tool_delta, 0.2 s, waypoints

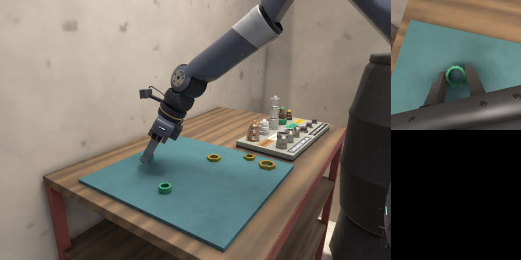R -126 301 681, -50 87 3, 6 0 100, 34. Base. Camera 1168, 0 32 95, 100 0 0

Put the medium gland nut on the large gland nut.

R480531464499500501466 B500500500
